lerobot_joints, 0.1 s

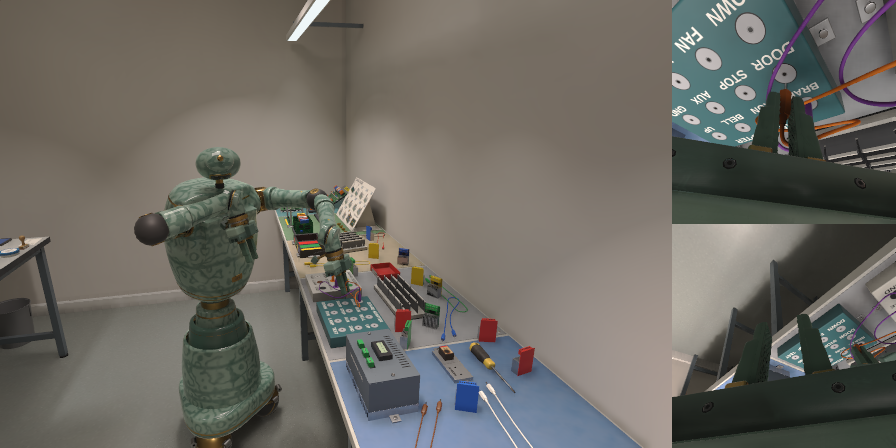R joints 118 46 -84 136 130 -111 116, 402 -148 234, 30 5 -95, -18 98 0, 26. L joints 109 7 -113 64 112 -76 80, 661 52 92, 32 1 -95, 0 100 1, 10. Torso joints 254. Base. Camera 1341 -1075 730, -52 81 -28, 84 54 -1
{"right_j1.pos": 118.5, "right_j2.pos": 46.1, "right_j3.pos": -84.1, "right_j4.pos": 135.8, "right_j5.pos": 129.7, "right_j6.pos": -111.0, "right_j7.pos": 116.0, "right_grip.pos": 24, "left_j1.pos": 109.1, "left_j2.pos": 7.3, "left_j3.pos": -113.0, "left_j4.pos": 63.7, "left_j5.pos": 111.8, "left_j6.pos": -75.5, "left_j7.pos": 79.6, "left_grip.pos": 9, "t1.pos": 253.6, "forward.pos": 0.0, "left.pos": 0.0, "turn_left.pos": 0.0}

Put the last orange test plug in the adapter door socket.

{"right_j1.pos": 118.4, "right_j2.pos": 46.1, "right_j3.pos": -84.1, "right_j4.pos": 135.8, "right_j5.pos": 129.7, "right_j6.pos": -111.0, "right_j7.pos": 115.9, "right_grip.pos": 24, "left_j1.pos": 108.6, "left_j2.pos": 7.0, "left_j3.pos": -113.1, "left_j4.pos": 63.5, "left_j5.pos": 111.3, "left_j6.pos": -75.1, "left_j7.pos": 79.7, "left_grip.pos": 0, "t1.pos": 253.6, "forward.pos": 0.0, "left.pos": 0.0, "turn_left.pos": 0.0}
